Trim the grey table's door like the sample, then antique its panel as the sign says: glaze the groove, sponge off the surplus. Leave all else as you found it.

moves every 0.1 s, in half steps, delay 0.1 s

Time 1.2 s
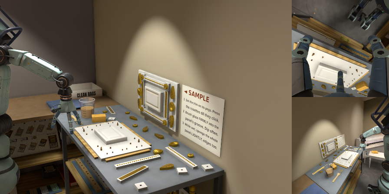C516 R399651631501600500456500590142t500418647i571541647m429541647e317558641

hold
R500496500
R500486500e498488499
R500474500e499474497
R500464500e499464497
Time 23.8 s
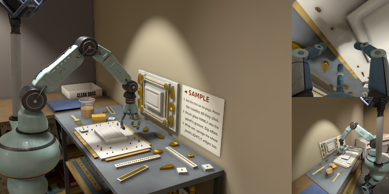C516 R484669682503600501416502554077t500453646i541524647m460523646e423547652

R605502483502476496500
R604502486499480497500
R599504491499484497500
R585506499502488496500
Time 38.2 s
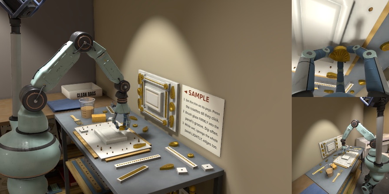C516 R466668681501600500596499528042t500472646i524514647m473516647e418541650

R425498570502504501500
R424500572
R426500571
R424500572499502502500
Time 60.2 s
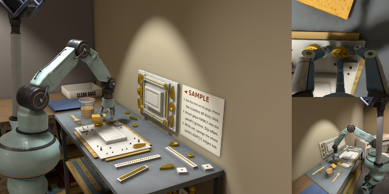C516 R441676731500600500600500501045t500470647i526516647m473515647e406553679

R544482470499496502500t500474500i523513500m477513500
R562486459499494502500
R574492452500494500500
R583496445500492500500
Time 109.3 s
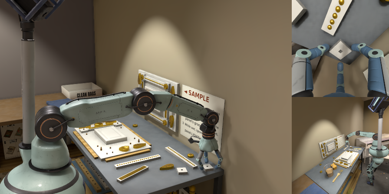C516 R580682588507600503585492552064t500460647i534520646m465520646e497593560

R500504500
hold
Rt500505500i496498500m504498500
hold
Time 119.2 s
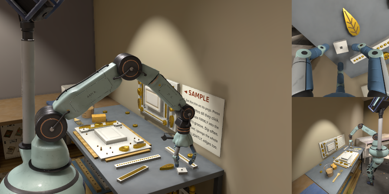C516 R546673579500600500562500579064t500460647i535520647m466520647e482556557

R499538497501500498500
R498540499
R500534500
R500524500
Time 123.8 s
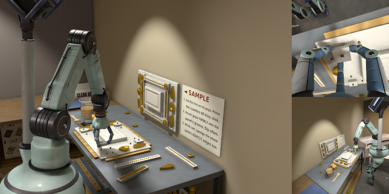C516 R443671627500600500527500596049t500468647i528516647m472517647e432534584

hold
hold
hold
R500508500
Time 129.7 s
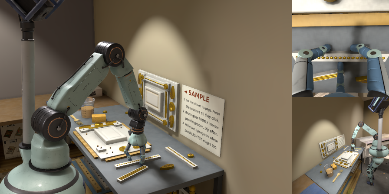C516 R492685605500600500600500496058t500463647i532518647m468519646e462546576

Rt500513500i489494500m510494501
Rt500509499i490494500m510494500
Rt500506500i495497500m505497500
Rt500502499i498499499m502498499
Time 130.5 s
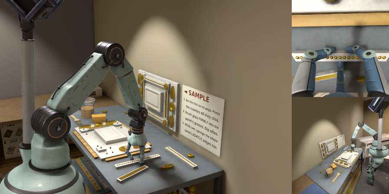C516 R492685605500600500600500496036t500475646i522512646m476514647e462546576

hold
R500488500501498498500
R500474500501494498500i495499498
R495456504500488500500
R487446511499482502500
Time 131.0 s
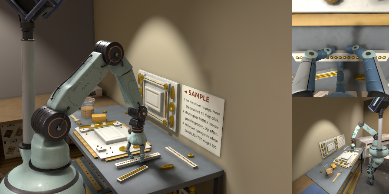C516 R493682605501600500600499499035t500476646i522512646m476514647e461544575

R469448524500474500500
R451456539500468500500
R433468555500460500500
R420482566499450502500
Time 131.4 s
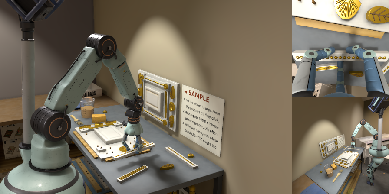C516 R486671610501600500599499517035t500476646i522512646m476514647e453537573

R416492565499446502500
R414498569502440501500
R414500569502440501500
R415500567500440500500i494500499
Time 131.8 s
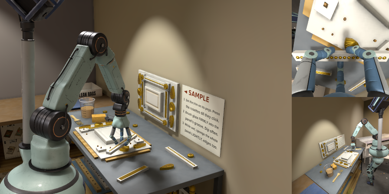C516 R468668625501600500583499555035t500476646i522512646m476514647e443536580

R417500568499440502500
R417500568501442503500
R415502567501444503500i495497498
R415502567502446501500
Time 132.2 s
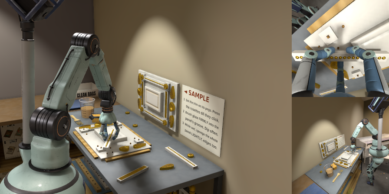C516 R449668640501600500551500586035t500476646i521513646m476514647e434538588

R418502566502452501500
R425504561500460500500
R435506551500470500500
R448510540502478501500
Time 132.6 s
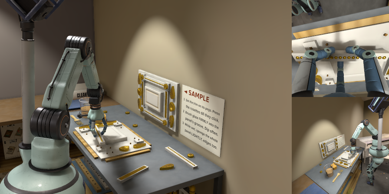C516 R431669654501600500516500599035t500476646i521512646m476514647e424543596

R466510529501486503500
R480510516499492502500
R491508509
hold
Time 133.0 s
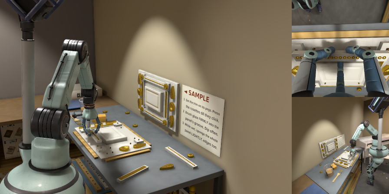C516 R422671661500600500504500600035t500476646i521512646m476514647e420547600

R500500500502500501500
hold
hold
R500508500501500498500
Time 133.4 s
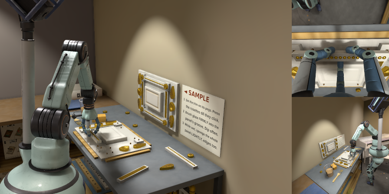C516 R422672661500600500503500600035t500476646i521512646m476514647e420547600

R502518501500500496500
R502522501
R500522500499500497500
R500518500
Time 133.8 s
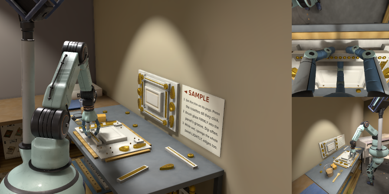C516 R422675661502600500503500600035t500476646i521512646m476514647e420549602

R500514500
R500512500
R500512500
R500512500i494499498
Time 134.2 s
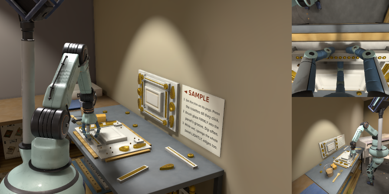C516 R422678661503600500503500600035t500476646i521512646m476514647e419551604

R500512500
hold
hold
Ri495500499
Rt500502499i498500499m503498499
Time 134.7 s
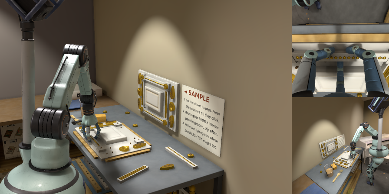C516 R422680661503600500503500600036t500475646i522512646m475514647e419552605

Rt500499500i501500500m499500500
Rt500498500i502501500m498501500
Rt500496500i504502500m496502500
Rt500492500i506504500m495503500
Ri507505501m495503500
Ri507505501m495503500
Rt500499500m498501500
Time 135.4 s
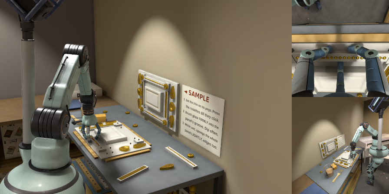C516 R422680661503600500503500600048t500468646i526515645m471517647e419552605

R500494500i505504502
R502484501
R503474499i500500501
R505468496t500499500m501500500
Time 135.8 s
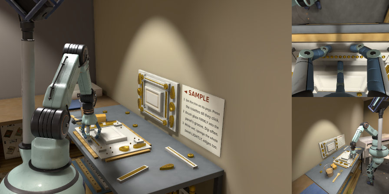C516 R422679661503600500503500600054t500467646i532519647m469518647e419551604

R517470489500498500500i498498499m502499500
R535476478500496500500
R552484465499494502500
R568488455500492500500i499500500
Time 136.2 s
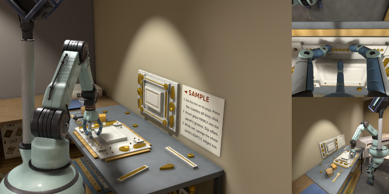C516 R426672659503600500502500600052t500466646i530517647m471517646e421546600

R578492450500488500500
R584496443500486500500
R589498442498486499500
R587500443497486501500
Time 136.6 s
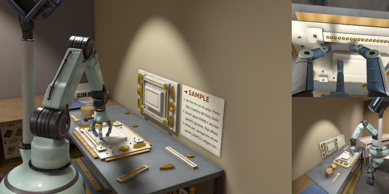C516 R443671648502600501493499600051t500466646i529517647m471517646e430541593

R587500443499484502500
R589500442500484500500
R587500441500482500500
R586500444498482499500
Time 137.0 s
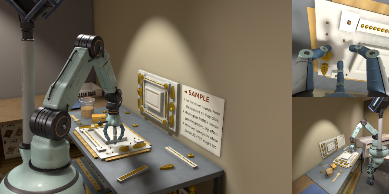C516 R462671635501600501482499598051t500466646i529517647m471517646e441539586

R587500443498482499500
R589500442500482500500
R587500443500482500500
R587502443498482499500
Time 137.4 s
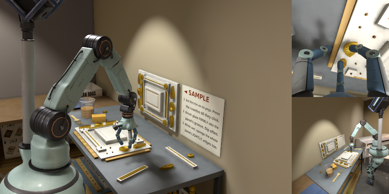C516 R482670622501600501468499595051t500466646i529517647m471517646e450539579

R586502444498484499500
R586500444498484499500
R587498443500484500500
R588500444500486500500
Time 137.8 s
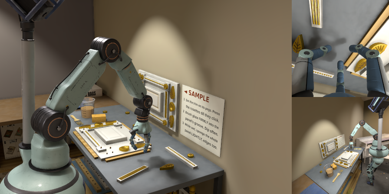C516 R501671610500600500456500590051t500466646i529517647m471517646e460541572

R586502444498488499500
R578502450498490499500
R566502454500492500500
R553502465501494498500
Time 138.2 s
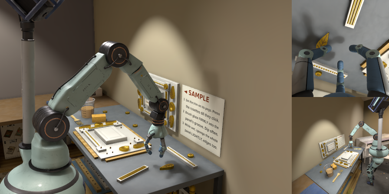C516 R519671597500600500448500585051t500466646i529517647m471517646e469545566

R540504474499496497500
R525506484498498499500
R514506492
hold
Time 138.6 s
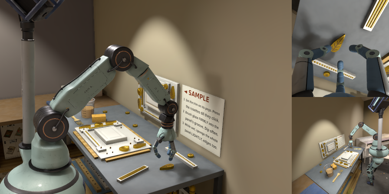C516 R528672591500600500445500583051t500466646i529517647m471517646e473548563

hold
hold
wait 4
R500508500
R500518500500498500500
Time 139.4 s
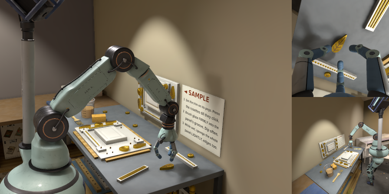C516 R529672591500600500445500583051t500466646i529517647m471517646e474549563

R501528498
R500534496500498500500
R500538496
R501536498
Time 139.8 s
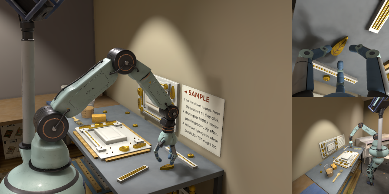C516 R529678591500600500444500583051t500466646i529517647m471517646e476552564

R500528500
R500518500
R500510500
hold
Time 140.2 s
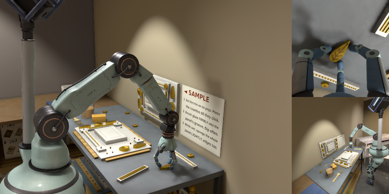C516 R529684590500600500444500583051t500466646i529517647m471517646e479556565

hold
Rt500505500i495497500m505497500
Rt500504500i498498500m502499500
Rt500504499i494496498m505497498
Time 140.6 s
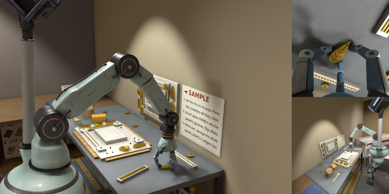C516 R529684590500600500444500583047t500469646i527516647m473516647e479556565

Rt500504500i496498500m504498500
Ri496498500
Rt500503501m502498501
Rt500499500i497498500m503498500
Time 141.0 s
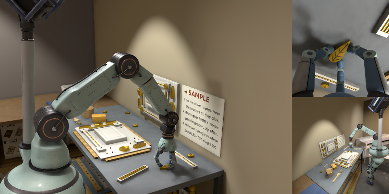C516 R529684590500600500444500583038t500473646i523513646m477514646e479556565

Rt500502499m502498499
Rt500506498i494496498m506496498
hold
Ri495497498m506496498
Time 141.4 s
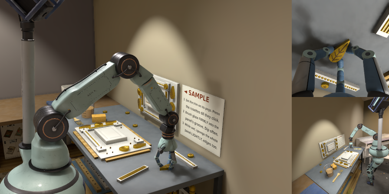C516 R529684590500600500444500583035t500473646i520512646m479513646e479556565

Rt500506498
Ri496497498
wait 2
R500488500
R497474501
R489460503m504495497
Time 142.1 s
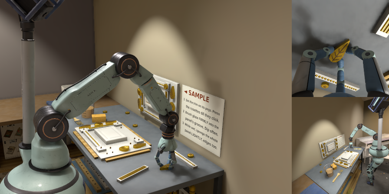C516 R529683590500600500444500583034t500473646i520512646m479513646e478555565

R476454510
R453456520
R432466529
R414480535
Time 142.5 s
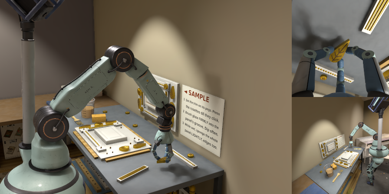C516 R523674593500600500444500583034t500473646i520512646m479513645e472548565

R404490541i497496499m504494499
R399496542
R397498541
R397500541
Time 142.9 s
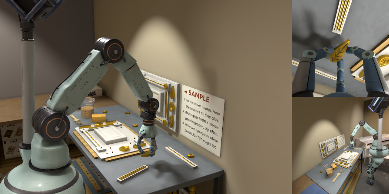C516 R503671601500600500444500583034t500473646i520512646m479513646e461540569

R397500541
R399500542
R399500542
R403500540
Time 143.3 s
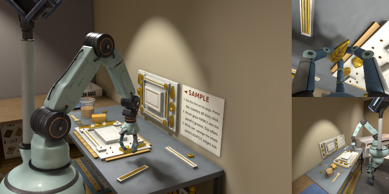C516 R481671610500600500444500583034t500473646i520512646m479513646e451536574

R409500537
R423500533
R437500527500500500500
R455500519
